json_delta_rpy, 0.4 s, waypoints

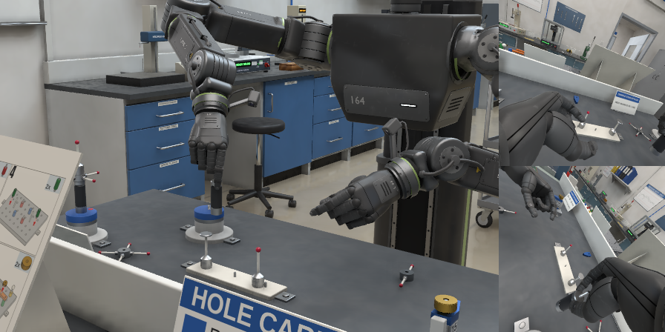R 548 -96 128, 1 -1 -100, 77 64 0, 7, tips 13 25 104, 14 52 105, 5 38 53, -9 36 47, -18 35 43. L 530 103 116, 22 -85 -47, -97 -25 1, 20, tips 13 -16 104, 13 -62 105, 6 -36 62, -8 -34 55, -18 -33 50. Base. Camera 1348 604 416, -76 -60 -24, -62 78 1

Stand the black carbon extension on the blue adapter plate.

{"right": {"position": {"x": -45.5, "y": -58.8, "z": 4.6}, "rotation": {"roll": 0.0, "pitch": 0.6, "yaw": 5.1}, "grip": 0.00, "thumb": {"thumb_x": 1.2, "thumb_y": 12.6, "thumb_z": -3.6}, "index": {"index_x": 1.5, "index_y": -12.9, "index_z": -4.4}, "middle": {"middle_x": 0.0, "middle_y": 0.0, "middle_z": -0.1}, "ring": {"ring_x": -0.2, "ring_y": 0.2, "ring_z": -0.3}, "little": {"little_x": 0.6, "little_y": -0.8, "little_z": 0.5}}, "left": {"position": {"x": -10.9, "y": -115.4, "z": -11.9}, "rotation": {"roll": -2.3, "pitch": -1.2, "yaw": -17.0}, "grip": 0.26, "thumb": {"thumb_x": -0.2, "thumb_y": 0.9, "thumb_z": 0.1}, "index": {"index_x": -0.1, "index_y": -0.5, "index_z": 0.0}, "middle": {"middle_x": -0.5, "middle_y": -0.1, "middle_z": 1.0}, "ring": {"ring_x": 0.0, "ring_y": 0.0, "ring_z": 0.2}, "little": {"little_x": 0.0, "little_y": 0.2, "little_z": 0.1}}, "base": {"forward": -0.1, "left": 0.0, "turn_left": 0.0}}
